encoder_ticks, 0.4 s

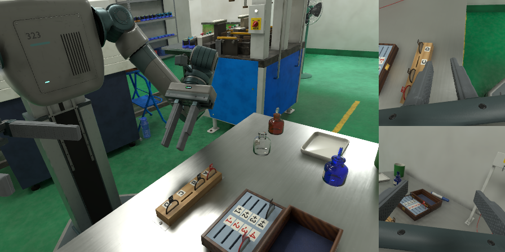R joints 12 32 6 138 -123 56 -7, 588 -221 260, 81 58 -7, 58 -81 10, 128. L joints 27 19 -14 125 -112 97 -23, 528 58 109, 19 -75 -63, -97 -24 0, 34. Torso joints 708. Camera 932 -271 428, -64 62 -47, 73 68 -9
2183,2411,2116,3618,645,2688,1963,128,2354,2264,1893,3471,779,3155,1783,34,708

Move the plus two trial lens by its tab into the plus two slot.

2181,2411,2117,3618,646,2687,1961,128,2486,2270,1824,3200,880,3142,1568,34,709
